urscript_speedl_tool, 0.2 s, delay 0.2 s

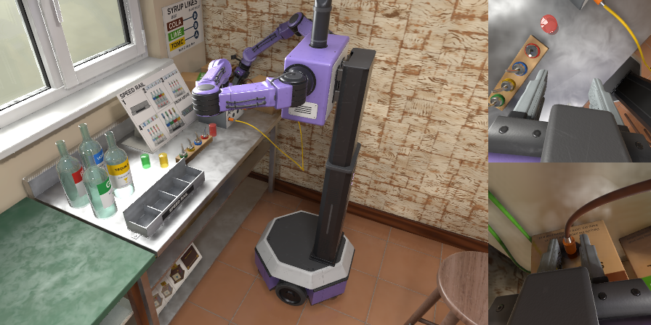R -60 901 2038, -42 90 14, -45 -7 -89, 28. L -102 764 1475, -1 97 26, 100 0 3, 59. Base. Camera 1737, 0 59 81, 100 1 0

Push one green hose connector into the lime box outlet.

speedl(in_tool([-0.001, -0.024, -0.152, 0.40, -0.06, 0.83]), a=5) # right
rq_move(170) # right
speedl(in_tool([0.000, 0.000, 0.000, 0.00, 0.00, 0.00]), a=5) # left
rq_move(94) # left
set_base([-0.001, 0.000, 0.00])
